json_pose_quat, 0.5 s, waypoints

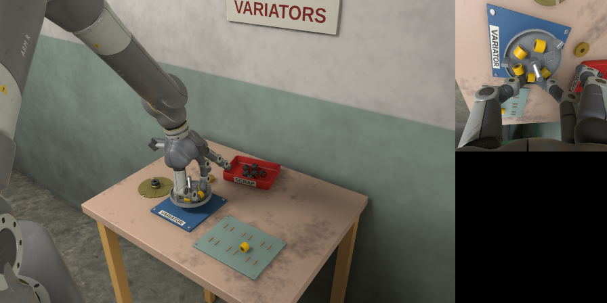R 548 359 69, 20 -8 -98, 89 43 15, 18, tips 0 -22 175, 30 94 176, 0 19 177, -30 108 170. Camera 127 -366 665, 50 70 -50, 80 -59 -3
{"arm": {"position": [0.548, 0.359, 0.069], "rotation": [0.107, 0.536, 0.837, 0.022], "gripper": 0.018, "thumb": [0.000, -0.022, 0.175], "index": [0.030, 0.094, 0.176], "middle": [0.000, 0.019, 0.177], "ring": [-0.030, 0.108, 0.170]}}

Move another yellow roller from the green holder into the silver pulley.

{"arm": {"position": [0.548, 0.347, 0.094], "rotation": [0.103, 0.536, 0.838, 0.021], "gripper": 0.026, "thumb": [0.000, -0.025, 0.175], "index": [0.030, 0.121, 0.160], "middle": [0.000, 0.024, 0.178], "ring": [-0.030, 0.117, 0.164]}}
